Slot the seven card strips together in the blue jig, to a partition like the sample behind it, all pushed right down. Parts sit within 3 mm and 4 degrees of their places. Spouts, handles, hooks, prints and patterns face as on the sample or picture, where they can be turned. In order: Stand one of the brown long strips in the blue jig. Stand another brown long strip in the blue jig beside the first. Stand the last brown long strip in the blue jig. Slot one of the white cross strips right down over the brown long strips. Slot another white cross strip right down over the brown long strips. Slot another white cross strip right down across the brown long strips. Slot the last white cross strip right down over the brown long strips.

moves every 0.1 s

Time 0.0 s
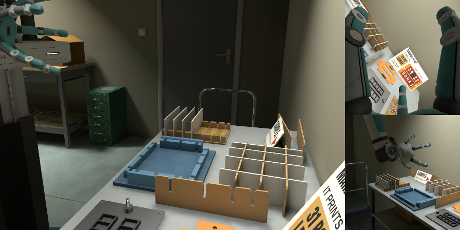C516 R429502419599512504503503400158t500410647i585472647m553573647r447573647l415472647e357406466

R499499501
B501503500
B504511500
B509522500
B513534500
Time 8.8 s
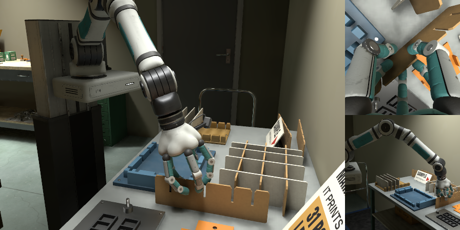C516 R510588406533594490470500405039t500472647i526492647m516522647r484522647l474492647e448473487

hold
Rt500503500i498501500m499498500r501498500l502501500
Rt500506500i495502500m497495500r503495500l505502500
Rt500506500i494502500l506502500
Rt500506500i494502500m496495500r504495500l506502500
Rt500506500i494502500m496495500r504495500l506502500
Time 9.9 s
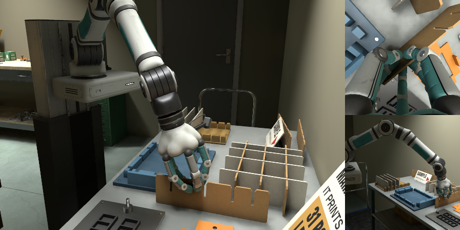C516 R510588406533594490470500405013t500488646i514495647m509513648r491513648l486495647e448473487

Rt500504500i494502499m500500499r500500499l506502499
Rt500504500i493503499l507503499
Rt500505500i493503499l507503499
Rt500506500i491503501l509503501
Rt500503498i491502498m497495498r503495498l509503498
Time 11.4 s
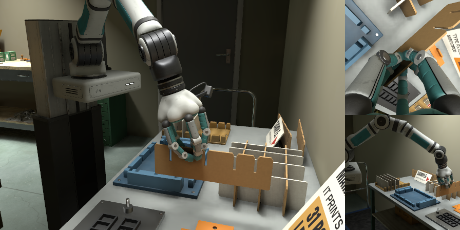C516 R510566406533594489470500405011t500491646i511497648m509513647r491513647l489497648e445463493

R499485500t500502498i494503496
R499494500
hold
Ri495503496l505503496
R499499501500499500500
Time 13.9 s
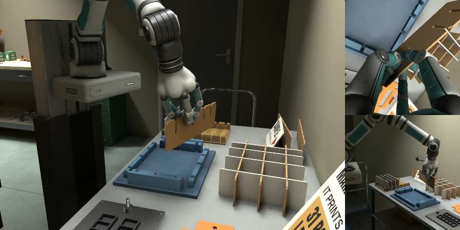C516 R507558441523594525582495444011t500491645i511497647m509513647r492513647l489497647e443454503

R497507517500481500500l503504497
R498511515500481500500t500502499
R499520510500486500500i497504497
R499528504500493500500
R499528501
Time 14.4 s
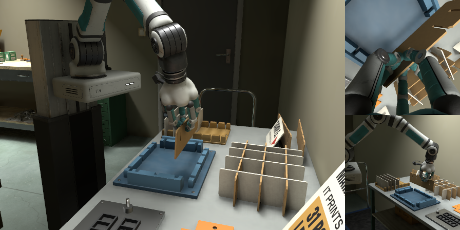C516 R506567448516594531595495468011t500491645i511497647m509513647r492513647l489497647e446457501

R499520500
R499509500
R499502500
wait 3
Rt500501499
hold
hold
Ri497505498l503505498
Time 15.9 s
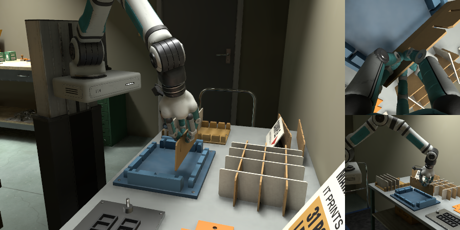C516 R506573447518593531594493467011t500490645i511497647m509513647r492513647l489497647e447459499

R498505501499501497500
R498506501
R499507500
R499509500
R499511501
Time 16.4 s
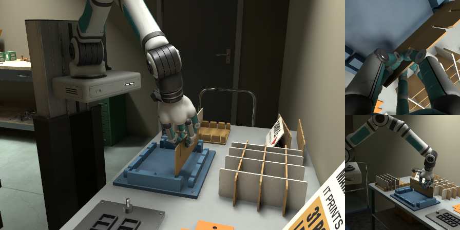C516 R506577447521593530594490466011t500490645i511497647m509513647r492513647l489497647e447460498

R499513501
R499514501
R499513500
R499510501
R499507501
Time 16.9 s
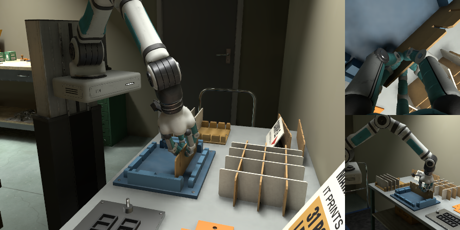C516 R506585447521593530594490466011t500490645i511497647m509513647r492513647l489497647e448463496

R499504501
R499502500
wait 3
Rt500499500i500503499m499497498r501497498l500503499
Rt500492501i507501500m501500499r498500499l493501500
Rt500487501i512499500m504504500r496504500l487499500
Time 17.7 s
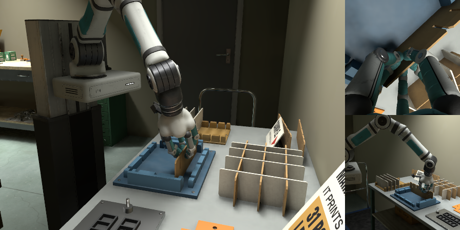C516 R506586447521593530594490466013t500489645i512497647m509514647r491514646l488497647e449464495

Rt500487501i513499500r496504500l486499500
Rt500493501i511498501m504504501r496504501l489498501
Ri505498500m502502500l495498500
R499491501i500499500r499501500l500499500
R499481501t500498500i500498500m501502500r498502500l500499500
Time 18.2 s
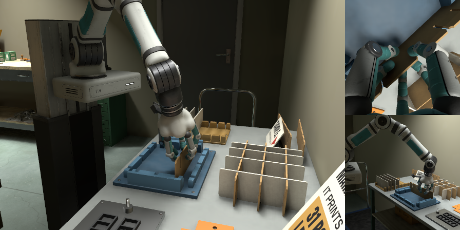C516 R506585447521593530594490466029t500477646i524495647m513518647r487518647l476495647e448463496

R499471501l500499500
R500465501500499499500t500499500i500499500r499501500
R505468505498493498500l500499500
R510475511496486498500
R516484516495482498500l501499500
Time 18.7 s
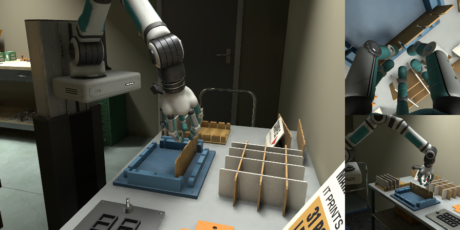C516 R508570449520594529596487476032t500475646i524493647m514520647r486519647l476493647e446456502

R519490519495481498500i499499500
R520495520495481497500
R520497520495481497500
R520497521495482497500
R520498521495482497500
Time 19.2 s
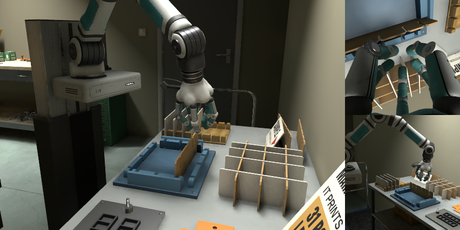C516 R519567460515596526598482512032t500476646i523492647m514520647r486519647l477493647e451454508

R520499520495481497500
R520499520495481498500
R520499520495482498500
R520499520495482497500
R520499520495481497500
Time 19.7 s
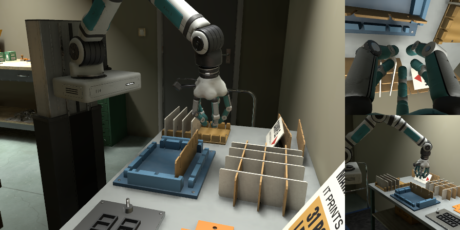C516 R530567470511597521587481546032t500476646i523492647m514520647r486519647l477493647e456454514

R520499521495481497500
R520499521496481498500
R520499520496481498500
R520499520496481498500
R519499520496482497500
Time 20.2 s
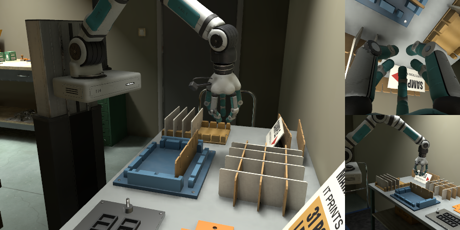C516 R541567481508598516564483575032t500476646i523492647m514520647r486519647l477493647e462455519

R519499520495482497500
R520499520495481498500
R520499520496481498500
R519499519496482498500
R513498513497488498500
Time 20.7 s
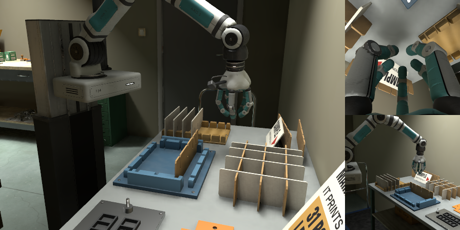C516 R552567491507599510535488593032t500476646i523492647m514520647r486519647l477493647e467457525

R504499506499495499500
hold
hold
hold
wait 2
R498499499
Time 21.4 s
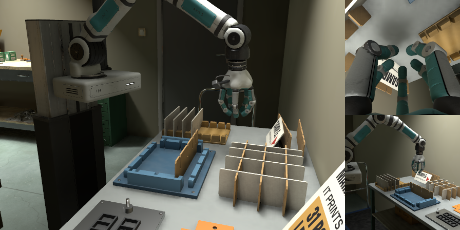C516 R554567493507599510531489595032t500476646i523492647m514520647r486519647l477493647e468457525

hold
hold
hold
R507499508498492499500
R516499517496484499500
R520499521495481498500
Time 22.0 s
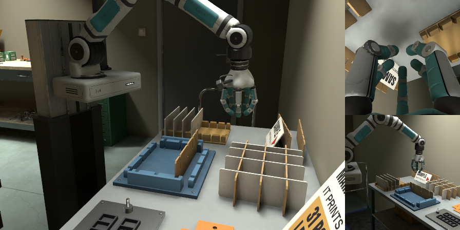C516 R557567496507599508520491598032t500476646i523492647m514520647r486519647l477493647e469458527

R520499521496481498500
R519498520496481498500
R520499520496481498500
R520499520495481498500
R520499520495481498500
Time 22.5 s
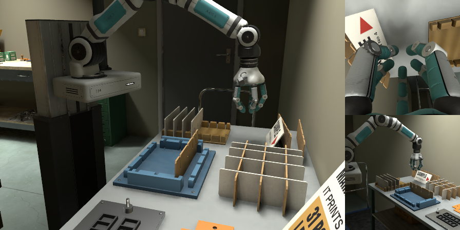C516 R569568507508600502484499599032t500476646i523492647m514520647r486519647l477493647e475462533

R520499521495481498500
R519498520496482499500
R519499520496482499500
R520499520495481498500
R520499521495481498500
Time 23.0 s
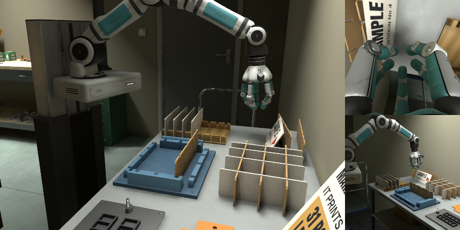C516 R580568517510599496452508587032t500476646i523492647m514520647r486519647l477493647e481467538

R520499520495481498500
R520499520495481499500
R519499520495481499500
R519499521495482499500
R520499520495482498500
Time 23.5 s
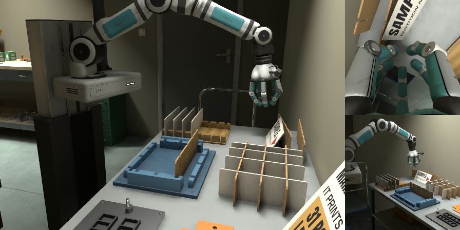C516 R592568528514599491425516564032t500476646i523492647m514520647r486519647l477493647e486473544

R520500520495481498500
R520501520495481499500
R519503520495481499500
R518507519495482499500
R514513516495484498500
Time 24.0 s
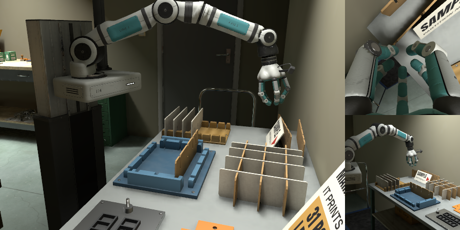C516 R603570539519597488408522533032t500476646i523492647m514520647r486519647l477493647e492483550

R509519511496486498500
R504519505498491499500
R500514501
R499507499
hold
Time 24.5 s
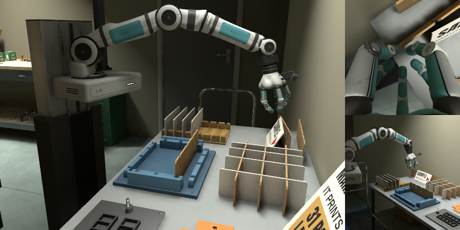C516 R606578542522597487405524519032t500476646i523492647m514520647r486519647l477493647e494489551

hold
hold
R498499500
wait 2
R503498497499501499500t500499500i501500500m501501500r499501500l499499500
R508498494499503498500t500495500i505499500m503504500r497504500l496498500
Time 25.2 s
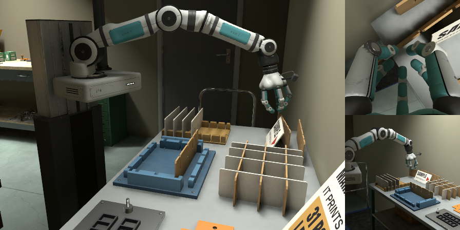C516 R607578541523596486405525520033t500475646i523492647m514520647r486520647l476492647e494489551

R511500492499504498500i505498500m504505500r496505500l495498500
R511502492500504498500t500496500r497504500
R508504494500503498500
R505505496
R502507498499501499500
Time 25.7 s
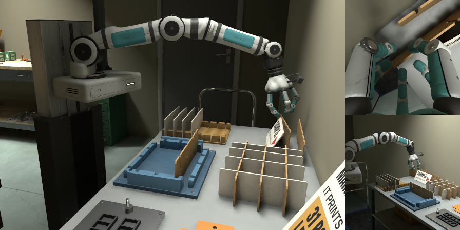C516 R613580538524596484407528525044t500470646i528491647m518525647r482524647l472491647e497498550

R500510499
R499511500
R498511500
R498509500
R498506500
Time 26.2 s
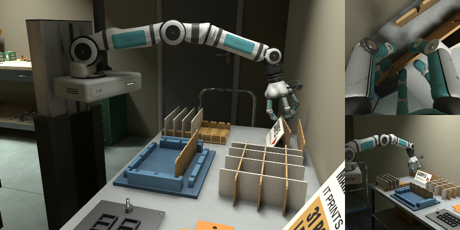C516 R613587538524596484407528525044t500470646i528491647m518525647r482524647l472491647e498502550

R498502500
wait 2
Rt500501500i498501500m498498500r501499500l502501500
Rt500505500i495502500m497495500r503496500l505502500
Ri495502500m497495500l505502500
Rt500505500i495502500m496495500r503496500l505502500
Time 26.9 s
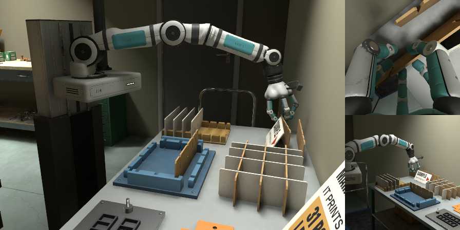C516 R613587538524596484407528525037t500474646i525492647m516521647r484522647l475492647e498503550

Rt500505501i494502500m496495500r503496500l506502500
Rt500504501i494502500m496495500r503496500l506502500
Rt500505500i494502500m496495500r503496500l506502500
Rt500506499i494502499m496494499r503495499l506502499
Rt500506499i494502499m496494499r503495499l506502499
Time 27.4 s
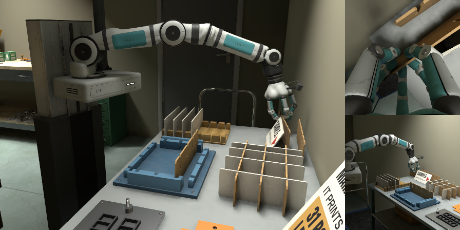C516 R613587538524596484407528525022t500481647i517494647m510515647r488516647l483495647e498503550

Rt500505500i494502500m496494500r503496500l506502500
Rt500505500i495502500m500499499r503497500
Rt500505500i494503499r503496500l506502499
Rt500505500i493503499r501499500l507503499
Rt500505500i493503499m500499499l507503499
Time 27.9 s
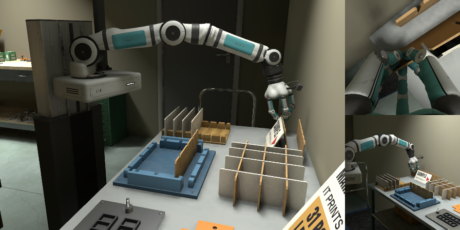C516 R613587538524596484407528525013t500488647i512496648m509514647r491513647l488496648e498503550

Rt500505500i491503501l508503501
Rt500506499l509503500
Rt500504498i491503496m498496498r503495498l509503497
R499497500t500505496i491502492m497494497r504493496l509503492
R500495499i492502492l508502492
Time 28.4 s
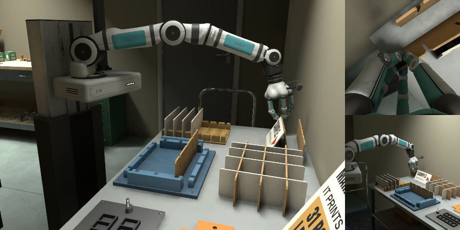C516 R613587538524596484407528525013t500490648i509498650m509514647r492514648l491498650e498503550

R500490499m497494497
R499486499500501500500
R498476500i492503495l507503495
R497467500t500504498l507503496
R494460501
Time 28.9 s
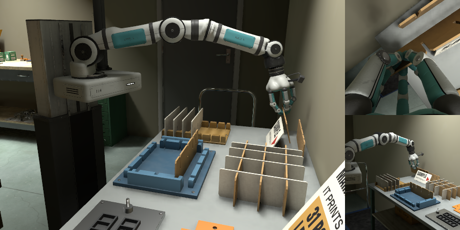C516 R613577538524596483408528526011t500490647i510497648m509513647r492513647l490497648e497499550

R491460502i493503496
R488465503t500503498
R488472503l507504496
R491484501l506504496
R496494500
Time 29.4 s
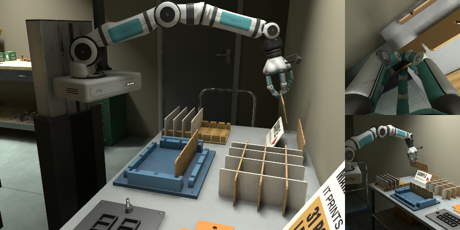C516 R609562539525596483408528526011t500490647i510497648m509513647r492513647l490497648e493485551

Ri494504496
Rt500503498
hold
R497497499
R495493497500504500500l505504496
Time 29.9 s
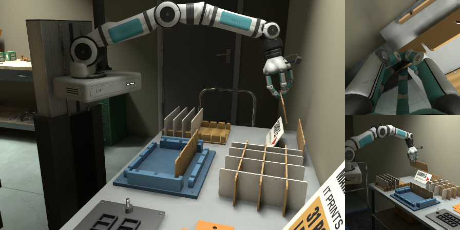C516 R609562539524596483408528526011t500490646i510497648m509513647r492513647l490497648e493485551

R492488494501509500500
R485487489501514501500t500503498
R478489484501517501500
R474492481500519501500
R473495480500519502500i495504496l505505497
